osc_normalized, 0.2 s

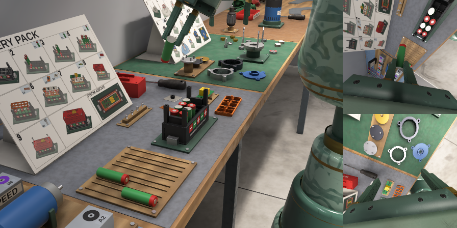R 465 -241 204, 0 0 -100, -71 -71 0, 110. L 360 266 268, 28 39 -88, -88 -25 -40, 20. Base. Camera -82 947 467, 50 -76 -42, -84 -55 0

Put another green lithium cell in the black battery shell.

[0.000, 0.000, 0.000, 0.000, 0.000, 0.000, -1.00, 0.011, -0.347, -0.009, 0.200, 0.145, -0.213, 0.78, 0.000, 0.000, 0.000]
